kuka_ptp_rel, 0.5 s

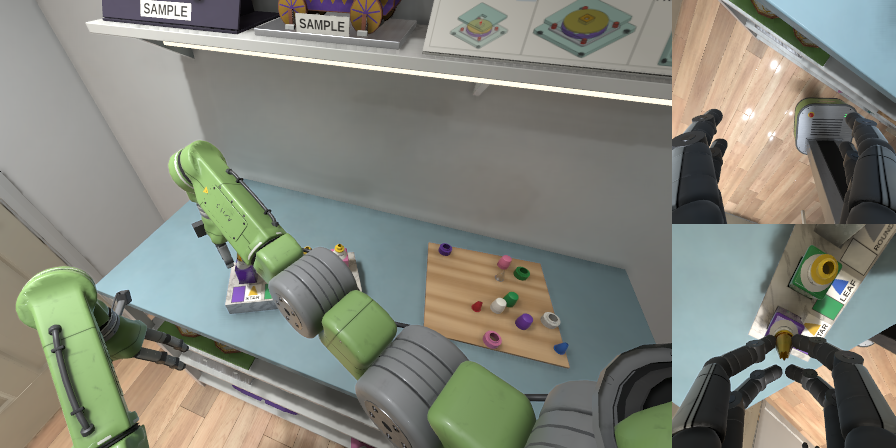R joints -35 55 24 29 128 138 -43, 587 151 143, 0 0 -100, -91 -43 0, 14, tips 19 -15 146, 18 15 147, -18 9 144, -18 -10 144. L joints 23 -36 88 66 73 -163 140, 395 335 73, 0 0 -100, 0 -100 0, 126, tips 18 74 147, 18 -74 147, -18 -74 147, -18 74 147. Torso joints 711. Base. Head -10 45. Camera 114 -12 690, 70 -12 -71, -17 -99 0

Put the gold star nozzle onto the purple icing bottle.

R: PTP_REL {A1 -0.01, A2 -0.07, A3 0.09, A4 0.02, A5 -0.04, A6 0.05, A7 -0.03}
R: GRIP(22.1)
R: SET_thumb({thumb_x 0.0, thumb_y -8.0, thumb_z 1.5})
R: SET_index({index_x 0.0, index_y 8.3, index_z 1.7})
R: SET_middle({middle_x 0.0, middle_y 5.0, middle_z 0.0})
R: SET_ring({ring_x 0.0, ring_y -5.0, ring_z 0.0})
L: PTP_REL {A1 0.01, A2 -0.05, A3 0.02, A4 0.04, A5 0.01, A6 0.00, A7 0.00}
